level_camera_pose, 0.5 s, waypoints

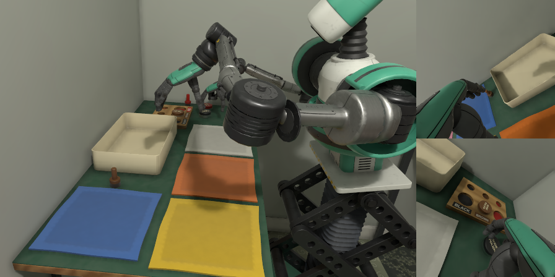R 43 491 1328, 1 100 0, -95 1 32, 73, tips 15 3 124, 24 91 125, 6 91 125, -10 40 66, -22 39 59. L -65 313 851, 0 100 0, 100 0 -2, 96, tips 15 12 123, 21 -106 124, 4 -106 125, -13 -107 122, -28 -104 102. Base. Camera 557, 2 44 90, 100 -4 0
R511623582501600500405501532073t500500500i500500500m500500500r500500500l500500500 L484578463500600500600500498096t500500500i500500500m500500500r500500500l500500500 B500500500

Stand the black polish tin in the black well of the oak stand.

R509624586501600500405501532074r500501499
